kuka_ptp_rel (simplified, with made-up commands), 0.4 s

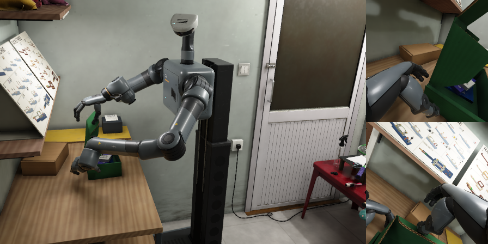R joints 48 39 -60 129 8 -101 81, 525 -25 278, 30 -2 -95, 95 -7 30, 53, tips 17 12 124, 27 82 124, 6 82 125, -16 82 121. L joints 36 45 -51 90 103 -46 -4, 531 41 62, -44 -53 -73, -77 64 0, 78, tips 17 0 123, 28 -94 125, 6 -94 124, -17 -94 121. Torso joints 728. Base. Camera 639 1490 807, -34 -88 -34, -94 35 4

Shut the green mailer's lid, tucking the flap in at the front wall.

R: PTP_REL {A1 -2.83, A2 -0.08, A3 -4.60, A4 4.45, A5 -4.48, A6 -3.00, A7 3.28}
R: GRIP(54.4)
R: SET_thumb({thumb_x -1.0, thumb_y -1.0, thumb_z 0.0})
L: GRIP(77.8)
